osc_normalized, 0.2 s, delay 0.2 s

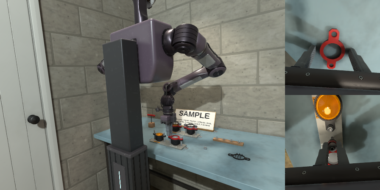R 239 -8 73, 0 -1 -100, 100 0 0, 17. L 339 515 14, 0 0 -100, -57 -82 0, 74. Base. Camera -600 -560 439, 74 67 -11, 66 -75 -7

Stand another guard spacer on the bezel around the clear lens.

[0.000, -0.006, -0.001, 0.008, 0.001, 0.000, -0.03, 0.000, 0.000, 0.000, -0.001, 0.001, 0.014, 0.09, 0.000, 0.000, 0.000]
